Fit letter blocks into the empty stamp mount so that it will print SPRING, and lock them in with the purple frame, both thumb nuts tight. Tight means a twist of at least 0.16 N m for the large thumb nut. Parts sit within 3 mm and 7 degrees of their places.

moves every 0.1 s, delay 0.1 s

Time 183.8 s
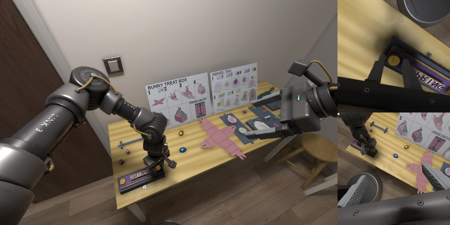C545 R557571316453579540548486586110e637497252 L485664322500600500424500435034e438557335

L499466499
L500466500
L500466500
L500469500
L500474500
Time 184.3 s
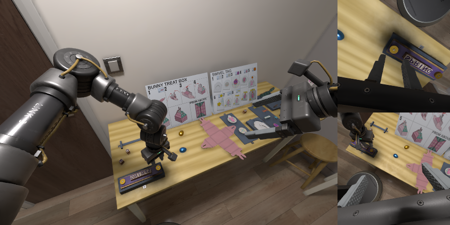C545 R557571316453579540548486586110e637497252 L485648322500600500424500435034e436544334

L500482500
L500491500
hold
hold
hold
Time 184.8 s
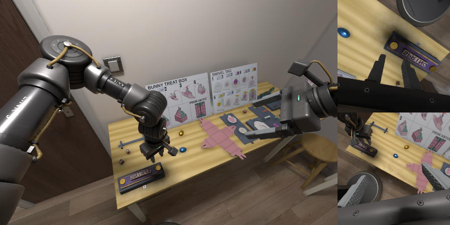C545 R557571316453579540548486586110e637497252 L485640322500600500424500435034e435538334

hold
hold
hold
hold
hold
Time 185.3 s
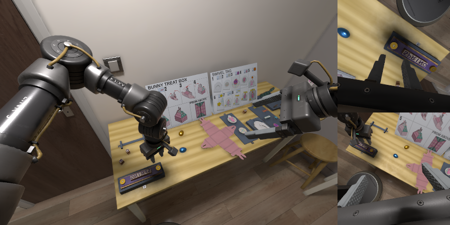C545 R557571316453579540548486586110e637497252 L485640322500600500424500435034e435538334

hold
hold
hold
hold
hold
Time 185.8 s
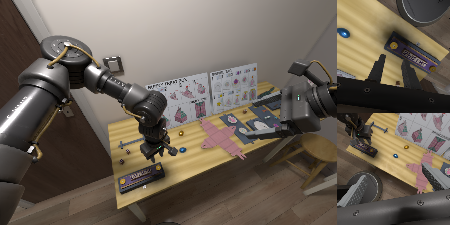C545 R557571316453579540548486586110e637497252 L485640322500600500424500435034e435538334

done
